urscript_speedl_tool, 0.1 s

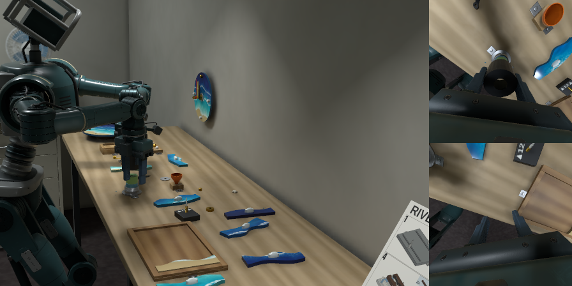R -224 528 1599, 1 100 0, 82 0 -57, 50. L -270 546 1855, 0 100 0, 79 0 -61, 57. Base. Camera 667, 1 25 97, 100 -2 0

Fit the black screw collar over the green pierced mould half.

speedl(in_tool([0.000, 0.000, 0.000, 0.00, 0.00, 0.00]), a=5) # right
rq_move(138) # right
speedl(in_tool([-0.003, 0.003, 0.011, 0.00, 0.00, 0.00]), a=5) # left
rq_move(134) # left
set_base([0.000, 0.000, 0.00])
